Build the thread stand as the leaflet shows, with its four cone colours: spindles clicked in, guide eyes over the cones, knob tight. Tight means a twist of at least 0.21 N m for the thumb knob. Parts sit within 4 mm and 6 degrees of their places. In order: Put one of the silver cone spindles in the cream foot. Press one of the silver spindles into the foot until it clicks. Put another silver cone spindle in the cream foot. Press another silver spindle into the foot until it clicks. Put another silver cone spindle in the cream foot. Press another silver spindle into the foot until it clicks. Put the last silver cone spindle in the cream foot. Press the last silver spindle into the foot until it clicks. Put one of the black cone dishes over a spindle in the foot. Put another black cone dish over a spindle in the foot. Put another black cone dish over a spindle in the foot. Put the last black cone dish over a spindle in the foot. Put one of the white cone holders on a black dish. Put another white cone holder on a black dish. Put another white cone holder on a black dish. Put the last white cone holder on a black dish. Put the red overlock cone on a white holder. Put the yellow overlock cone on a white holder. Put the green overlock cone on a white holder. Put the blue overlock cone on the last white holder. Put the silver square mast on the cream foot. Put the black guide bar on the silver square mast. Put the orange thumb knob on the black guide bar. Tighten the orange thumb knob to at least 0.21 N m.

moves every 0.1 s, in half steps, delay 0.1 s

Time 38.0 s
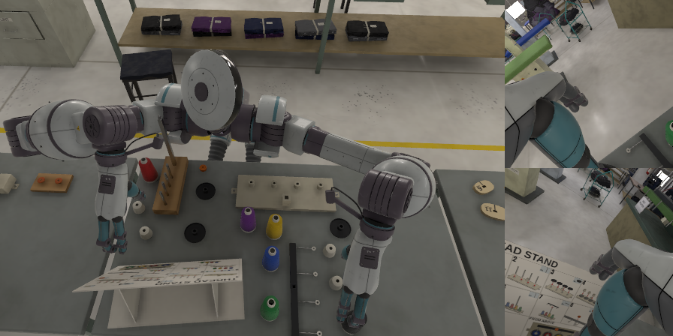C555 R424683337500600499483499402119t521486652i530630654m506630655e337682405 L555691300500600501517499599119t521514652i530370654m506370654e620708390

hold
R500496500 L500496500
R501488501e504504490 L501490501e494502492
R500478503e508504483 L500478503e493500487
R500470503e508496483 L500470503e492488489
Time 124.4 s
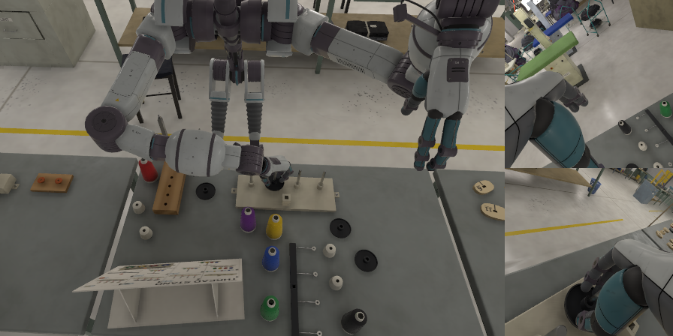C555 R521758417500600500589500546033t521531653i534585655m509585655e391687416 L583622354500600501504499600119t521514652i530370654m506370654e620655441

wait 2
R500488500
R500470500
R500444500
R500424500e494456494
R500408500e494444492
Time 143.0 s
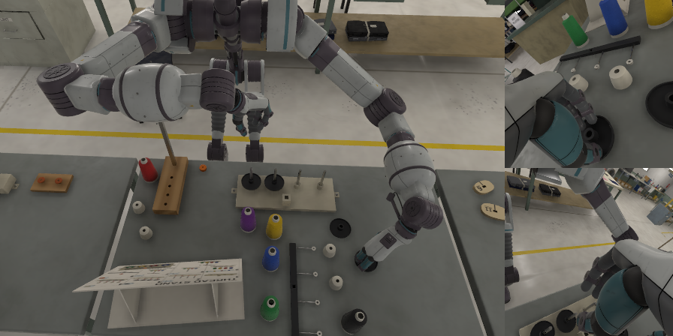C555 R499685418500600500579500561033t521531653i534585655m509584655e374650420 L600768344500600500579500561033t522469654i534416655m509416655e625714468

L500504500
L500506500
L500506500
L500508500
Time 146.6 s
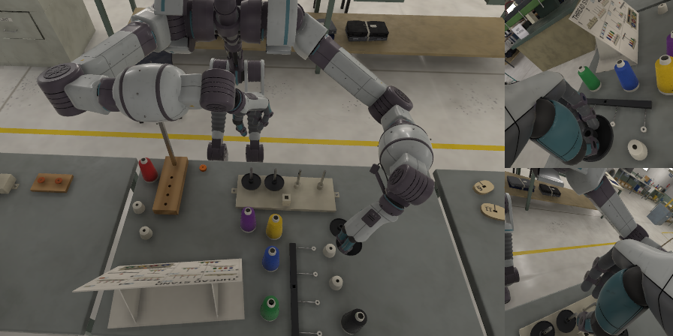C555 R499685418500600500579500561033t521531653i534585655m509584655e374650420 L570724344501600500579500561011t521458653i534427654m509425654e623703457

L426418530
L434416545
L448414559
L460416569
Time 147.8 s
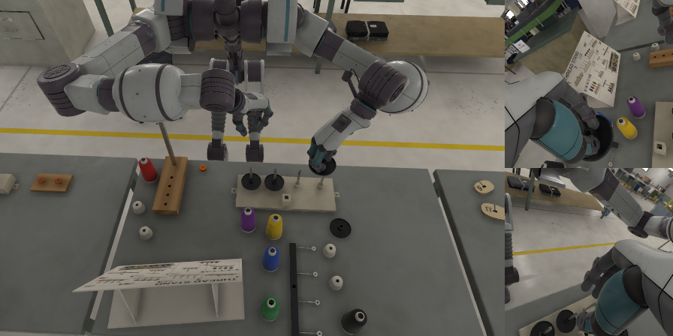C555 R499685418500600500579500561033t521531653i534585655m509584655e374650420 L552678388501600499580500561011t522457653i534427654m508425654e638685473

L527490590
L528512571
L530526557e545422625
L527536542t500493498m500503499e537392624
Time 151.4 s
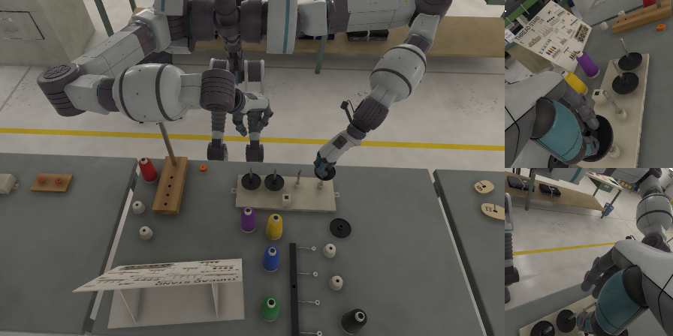C555 R499685418500600500579500561033t521531653i534585655m509584655e374650420 L568737417501600500580499560011t521458653i534427654m508425654e651645517

L500502500
L500516500
L500532500
L500552500
L500566500
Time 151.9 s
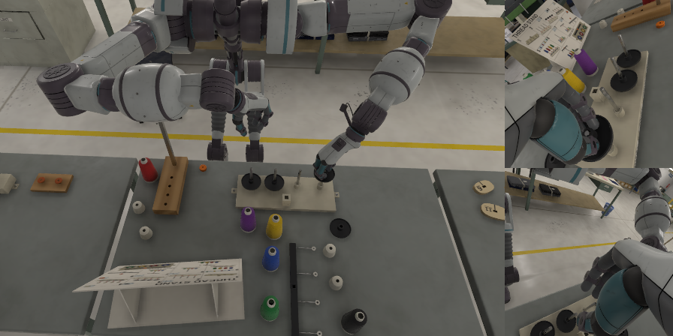C555 R499685418500600500579500561033t521531653i534585655m509584655e374650420 L568744417501600500580499560011t521458653i534427654m508425654e651648516

L500574500t502494499
L500568500
L500548500t502492498i499504499m500504498
L500524500t501491497
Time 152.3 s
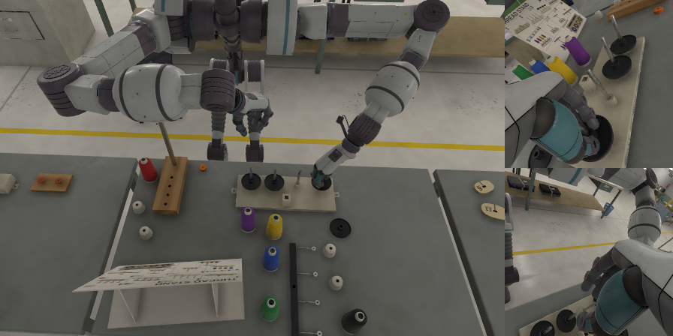C555 R499685417500600500579500561033t521531653i534585655m509584655e374650420 L568757417500600500580500560011t522458653i534427654m508426654e651656512

L500508500
Lt500494499m500503499
hold
hold
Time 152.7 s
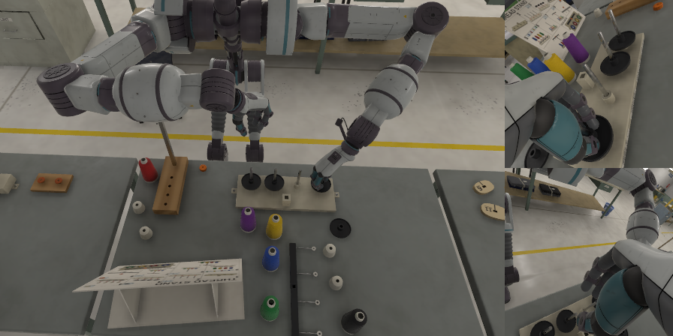C555 R499685418500600500579500561033t521531653i534585655m509584655e374650420 L568758417501600500580499560011t522458653i534427655m508425654e651656512

Lt501496498i500502499m500502499
Lt500499500i500501500m500501500
Lt500501500i500499500m500499500
hold
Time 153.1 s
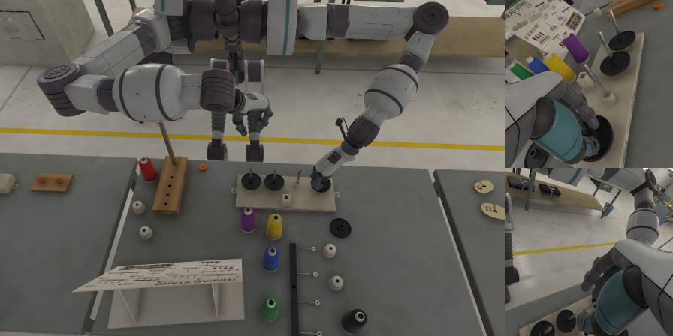C555 R499685418500600500579500561033t521531653i534585655m509584655e374650420 L568758417501600500580499560013t521459654i534427655m508425654e651656512

Li500499500m500499500
Lt500501500i500498500m500499500
Lt500504500i500496500m500496500
Lt500507500i500491500m500492500
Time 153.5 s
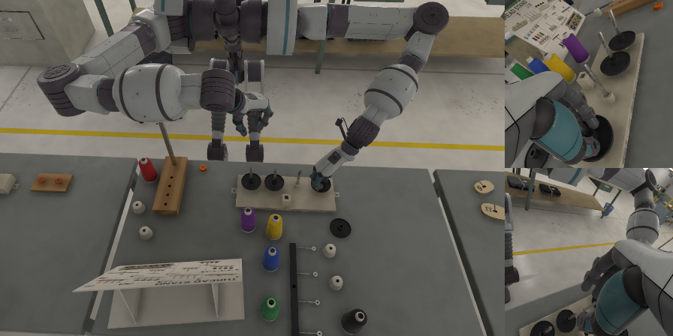C555 R499685417500600500579500561033t521531653i534585655m509584655e374650420 L568758417501600500580499560017t521461654i534424655m508423654e651656512

Lt500508500i500491500m500491500
Lm500495500
hold
hold
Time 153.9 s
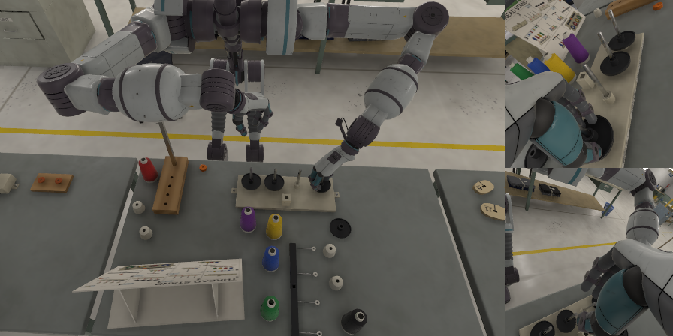C555 R499685418500600500579500561033t521531653i534585655m509584655e374650420 L568758417501600500580499560033t521469654i534415655m509415654e651656512

hold
Lm501500500
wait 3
L500488500
L500470500
L500446500
L500424500
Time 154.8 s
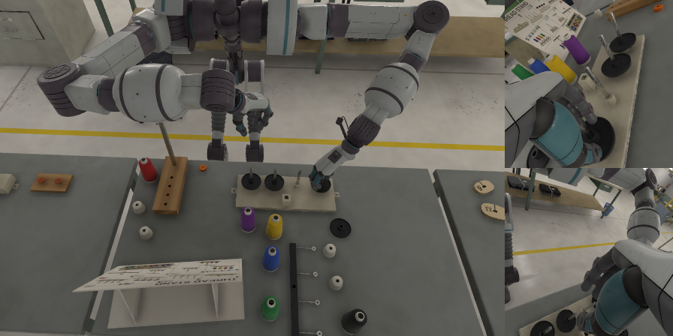C555 R499685417500600500579500561033t521531653i534585655m509584655e374650420 L568754417501600500580499560033t521469654i534415655m509415654e651653513

L499408502
L501402496500502500500
L509414469500514500500
L518434441502526501500
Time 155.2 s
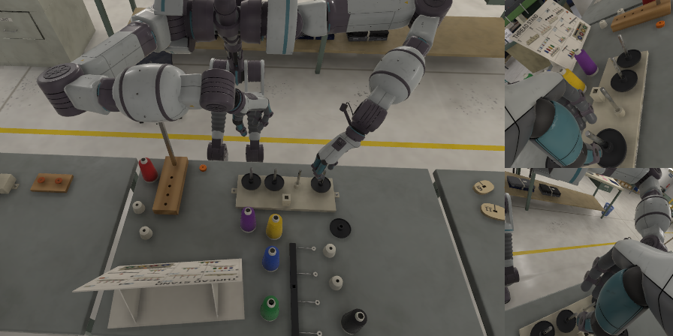C555 R499685418500600500579500561033t521531653i534585655m509584655e374650420 L568735416501600499581499559033t521469654i534415655m509415654e651645517

L524464413501534502500
L529488400501536502500
L530510396502536501500e479654397
L527524397501534498500
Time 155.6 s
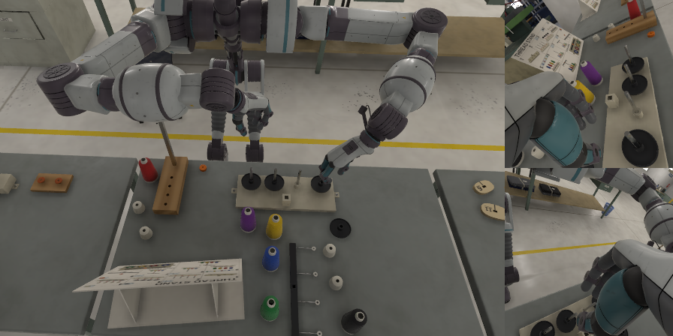C555 R499685417500600500579500561033t521531653i534585655m509584655e374650420 L573728398499600500592501538033t521469654i534415655m509415654e650672502

L524538401499534498500
L524552407501534498500
L522562415501534498500
L519566424501534498500
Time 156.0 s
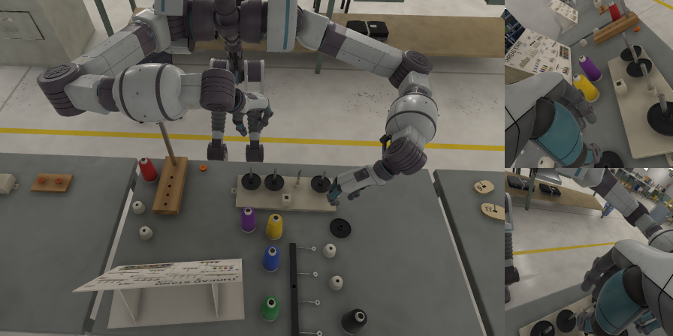C555 R499685418500600500579500561033t521531653i534585655m509584655e374650420 L579736379498600500599502515033t521469654i534415655m509415654e639694481

L513562445499528496500
L507552464499520496500
L503532484
L501514496499504498500
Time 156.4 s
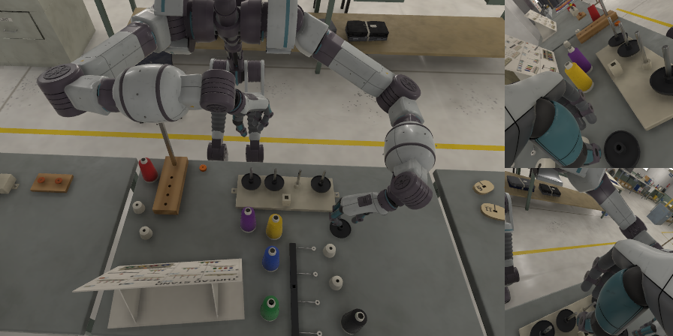C555 R499685417500600500579500561033t521531653i534585655m509584655e374650420 L581748368499600500600501497033t521469654i534415655m509415654e632702470

hold
hold
L501528511
L504554522e508504521
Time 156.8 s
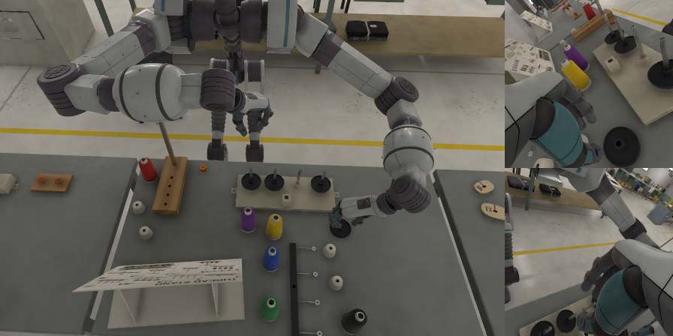C555 R499685418500600500579500561033t521531653i534585655m509584655e374650420 L581749369500600499600500496033t521469654i534415655m509415654e632702471

L506568529
L507562525500500500500
L505556518
L503544505
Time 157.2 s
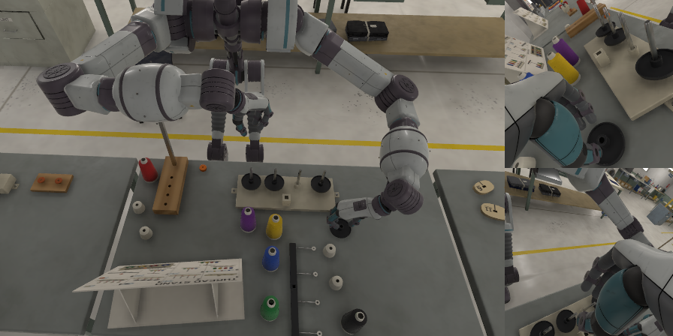C555 R499685418500600500579500561033t521531653i534585655m509584655e374650420 L582762374500600500600500496033t521469654i534415655m509415654e633704476

L500532500
L498522499
L500510500
hold
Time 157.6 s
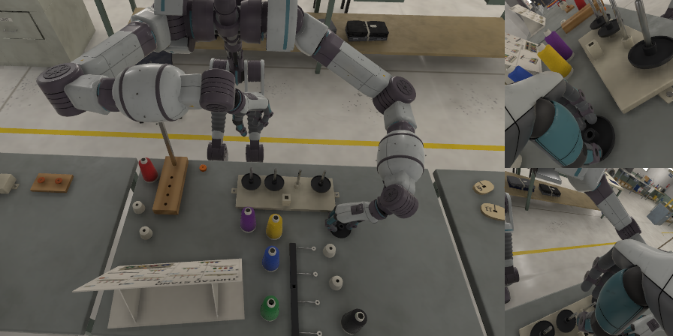C555 R499685417500600500579500561033t521531653i534585655m509584655e374650420 L583768374500600500600500496033t521469654i534415655m509415654e633706476

L500500500
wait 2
L500504500
L500506500
L500500500t500500499
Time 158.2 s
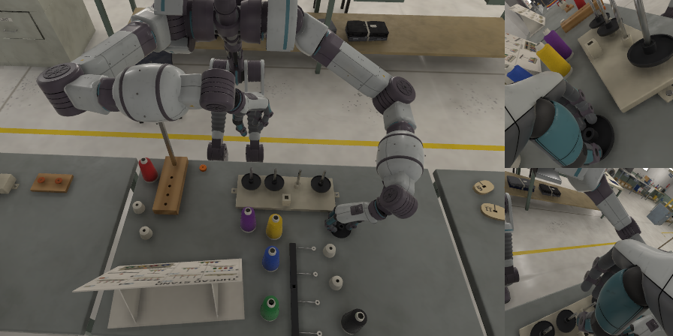C555 R499685418500600500579500561033t521531653i534585655m509584655e374650420 L583768374500600500600500496033t521469654i534415655m509415654e632706476

hold
hold
hold
hold
hold
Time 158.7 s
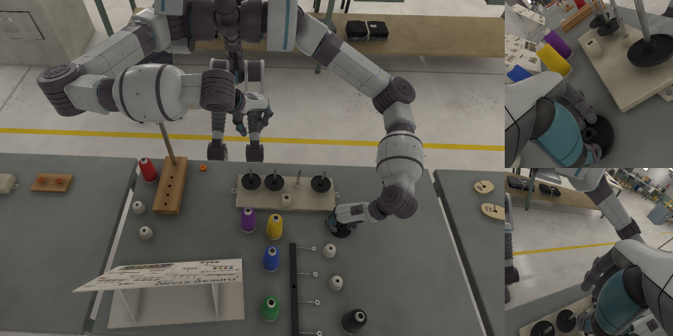C555 R499685418500600500579500561033t521531653i534585655m509584655e374650420 L583768374500600500600500496033t521469653i534415655m509415654e632706476

Lt500500501i500502500m500501500
Lt500497501i500505500m500505500
Lt500496500i500505500
Lt500494500i500506500m500505500
Lt500495500i500506500m500505500
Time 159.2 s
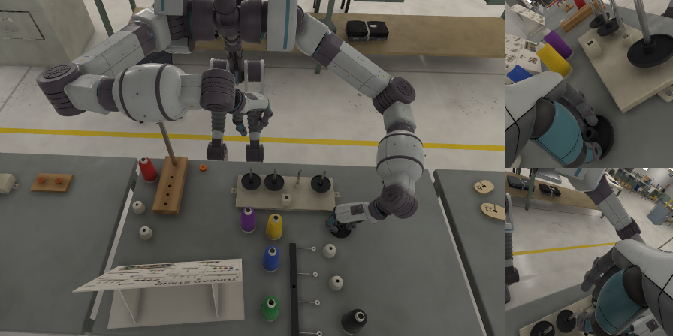C555 R499685418500600500579500561033t521531653i534585655m509584655e374650420 L583768374500600500600500496024t521465653i534421655m509420654e632706476

Lt500496500i500506500m500505500
Lt500495500i500506500m500505500
Lt500495500i500506500m500505500
Lt500495500i500506500m500505500
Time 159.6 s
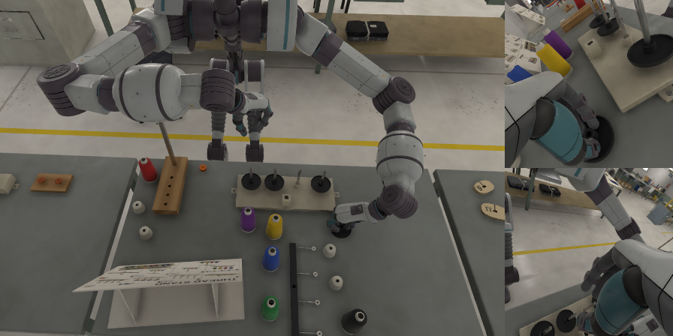C555 R499685418500600500579500561033t521531653i534585655m509584655e374650420 L583768374500600500600500496014t521460654i534427655m509426655e632706476

Lt500498499i499502499m500501499
Lt500494498i499503498m499502498
Lt501490497i499504498m499503498
Lt501489497
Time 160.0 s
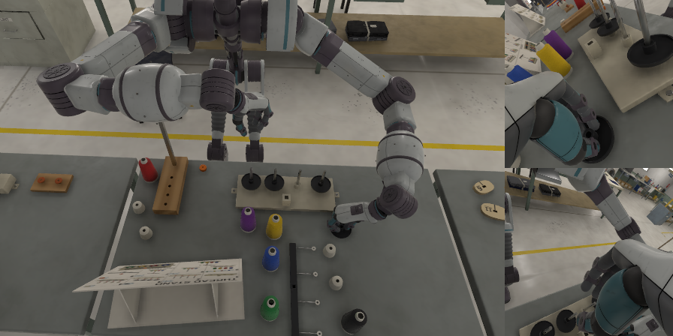C555 R499685417500600500579500561033t521531653i534585655m509584655e374650420 L583768374500600500600500496012t521460653i534429655m509427654e632706476

Lm500504498
Li498505498
hold
hold
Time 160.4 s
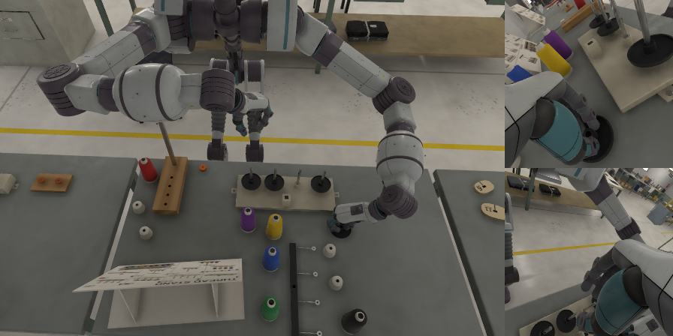C555 R499685418500600500579500561033t521531653i534585655m509584655e374650420 L583768374500600500600500496011t521459653i534429655m509427654e632706476

L500476500
L498446499
L497414497
L493398496
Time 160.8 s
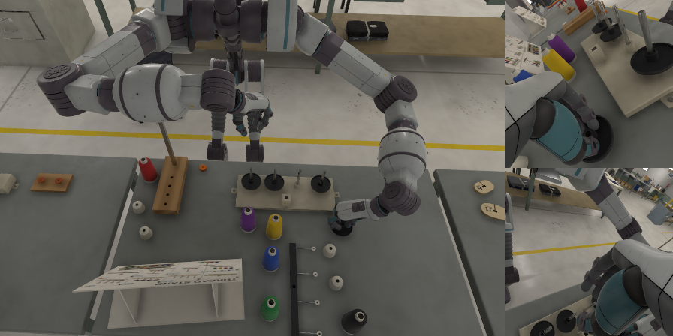C555 R499685417500600500579500561033t521531653i534585655m509584655e374650420 L582759374500600500600500496011t521459653i533429654m509427654e634703476

L486390491
L479390487502504501500e497470470
L470392480502516499500
L464394474501528498500
